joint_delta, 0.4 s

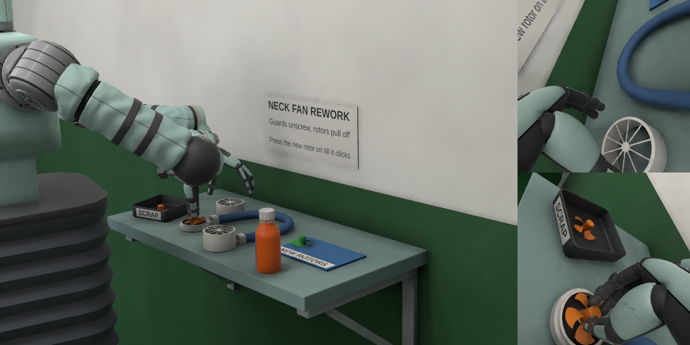R joints 50 28 -69 96 68 -58 21, 395 36 40, 0 0 -100, 36 93 0, 10, tips 12 27 105, 20 50 105, 5 50 105. L joints 45 36 -54 88 61 -63 38, 520 102 57, 0 1 -100, -83 56 0, 81, tips 12 10 103, 20 -89 104, 5 -89 105. Torso joints 429. Base. Camera -268 -1663 585, 43 87 -24, 89 -45 -4

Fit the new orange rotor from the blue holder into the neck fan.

R521529508518551493474519t500490500i500512500m500512500 L500500500499500500500500t500500500i500500500m500500500 B500500500
